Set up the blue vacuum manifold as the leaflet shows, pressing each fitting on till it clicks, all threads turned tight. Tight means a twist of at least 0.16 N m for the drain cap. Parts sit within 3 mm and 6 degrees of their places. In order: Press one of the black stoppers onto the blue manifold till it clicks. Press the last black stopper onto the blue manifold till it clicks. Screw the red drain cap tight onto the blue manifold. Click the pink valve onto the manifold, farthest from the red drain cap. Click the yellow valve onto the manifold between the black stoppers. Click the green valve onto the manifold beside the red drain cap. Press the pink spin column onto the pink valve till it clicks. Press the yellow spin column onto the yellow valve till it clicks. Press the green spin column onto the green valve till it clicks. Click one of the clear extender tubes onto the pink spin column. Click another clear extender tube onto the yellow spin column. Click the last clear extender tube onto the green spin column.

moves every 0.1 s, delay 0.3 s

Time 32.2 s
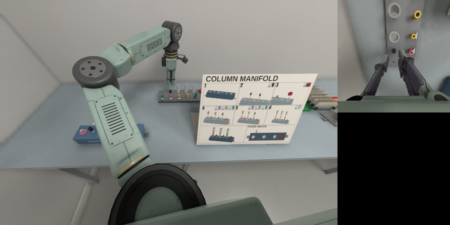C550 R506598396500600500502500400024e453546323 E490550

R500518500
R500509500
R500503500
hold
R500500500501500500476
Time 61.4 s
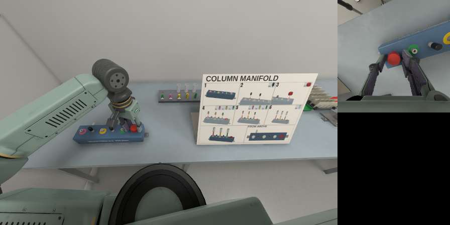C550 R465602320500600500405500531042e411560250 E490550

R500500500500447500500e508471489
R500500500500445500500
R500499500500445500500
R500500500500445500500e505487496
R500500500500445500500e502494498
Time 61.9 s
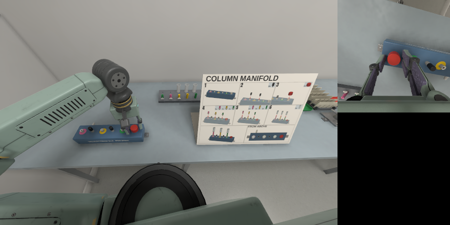C550 R465602320500600500406500466042e413552247 E490550

R500500501500445500500e500498499
R500500500500445500500e500501500
R500500500500444500500e499502500
R499500500500445500500e499502500
R499500500500445500500e499502500
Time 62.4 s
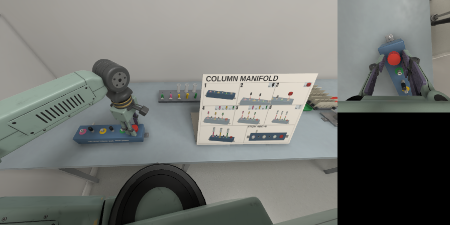C550 R465602320500600500472500404042e416545244 E490550

R500500500500445500500e501498499
R500500500500445501500e500499500
R500500500500445501500e501498500
R500500500500445500500e500499499
R500499500500445500500e498504501
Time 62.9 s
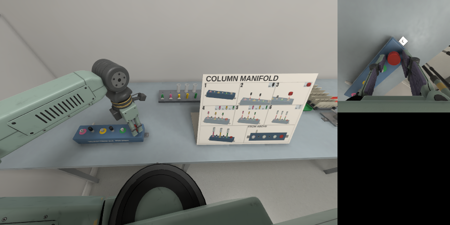C550 R465602320500600500576500436042e415545244 E490550

R500500500500445500500e499502500
R500500500500445500500e500500499
R500500499500445500500e500501500
R500500500500446500500e501497499
R500500500500445500500e501499500
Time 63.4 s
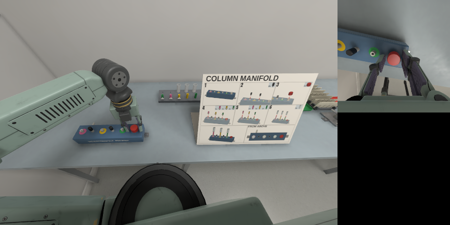C550 R465602320500600500594500534042e415545245 E490550

R501500500500445501500e501497500
R501500500500444500500e501499500
R500500500500444500500e500500500
R500500500500448500477e500499499
R500500500500469500500
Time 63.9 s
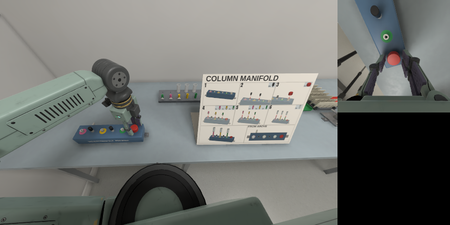C550 R465602320500600500518500598042e416544244 E490550

R500500500500488500500
hold
R500500500
hold
hold
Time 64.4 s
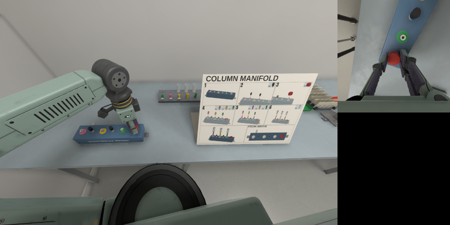C550 R465602320500600500459500591031e416543244 E490550

hold
R500500500500502500500
R500500500500512500500
R500500500500525500500
R500501500500540500500e491524508
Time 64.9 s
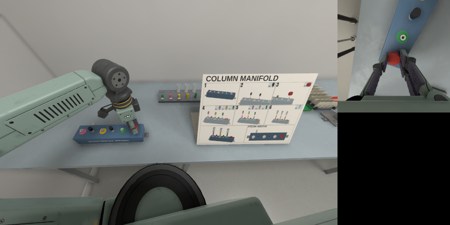C550 R465602320500600500459500591030e416543244 E490550

R500501500500551500500
R500501500500557500500
R500501500500557500500e496514505
R500501500499558500500e499502502
R500501500500559500500e501499501
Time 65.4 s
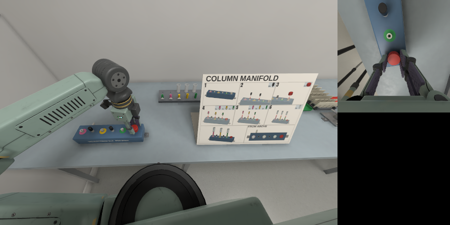C550 R465602320500600500525500597030e413552247 E490550

R500501500500557500500e501499501
R500501500500557500500e499504501
R500501500500558500500e501500502
R500501500500557500500e501499501
R500501500500558500500e501499501
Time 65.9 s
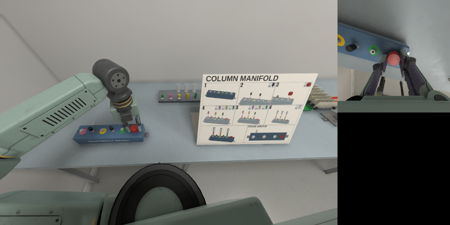C550 R465602320500600500598500522030e412555248 E490550

R500501500500558500500e501499501
R500501500500559500500e499504501
R500501500500558500500e501499501
R500501500500558500500e499503500
R500501500500557500500e500501501
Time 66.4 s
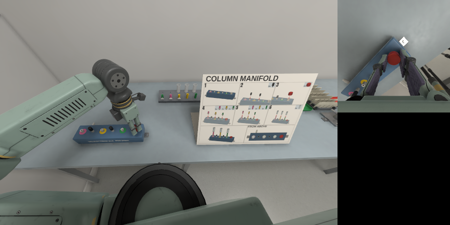C550 R465602320500600500565500424030e412556248 E490550

R500501500500558500500e500501500
R500501500500558500500e499502500
R500501500500557500500e500499499
R500501500500556500500e499504501
R500501500500557499500e500501499
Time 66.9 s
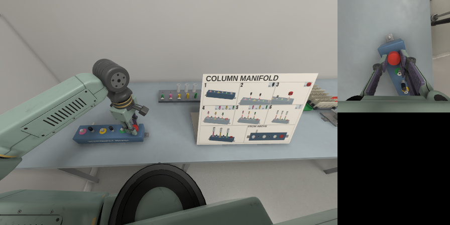C550 R465602320500600500472500404030e412556249 E490550

R500501500500558499500e500502500
R500501500500557499500e499504500
R500501500500554499500e498510503
R500501500500533499500
hold
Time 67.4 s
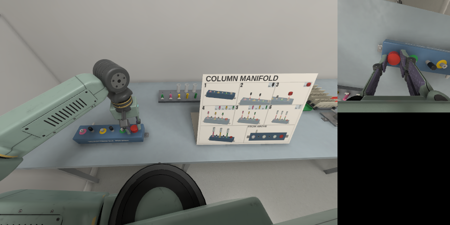C550 R465602320500600500400500491030e411557249 E490550

R500500500500502499500
hold
hold
R500500500500499499512
hold
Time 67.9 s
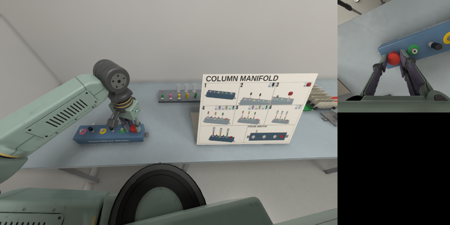C550 R465603320500600500405500531030e411560250 E490550

hold
hold
R500500500500497500500
R500500500500479500500
R500500500500459500500
R500500500500450500500e507474490
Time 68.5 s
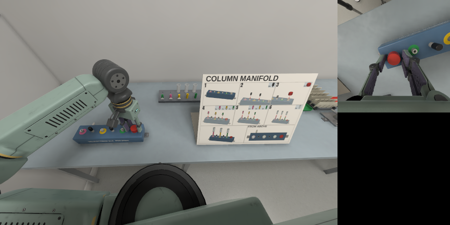C550 R465603320500600500405500530042e411560250 E490550

R500500500500450500500
R500500500500449500500
R500500500500450500500e506484495
R500500500500449500500e504491497
R500500500500450500500e500501500
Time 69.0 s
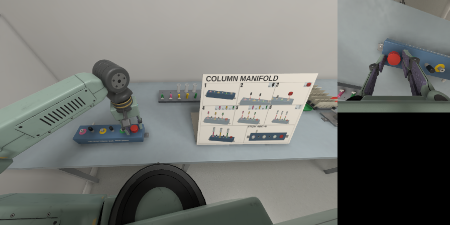C550 R465603320500600500408500461042e414550246 E490550

R499500500500450500500e499502500
R500500500500449500500e499501500
R500500500500448500500e502496499
R500500500500449500500e501497499
R499499500500450500500e499503501
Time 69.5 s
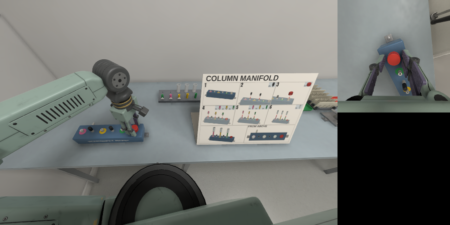C550 R465602320500600500478500402042e415545244 E490550

R500500500500450500500e500500500
R500500500500449501500e500500501
R500500500500452501477e501497500
R500500500500470500500
hold
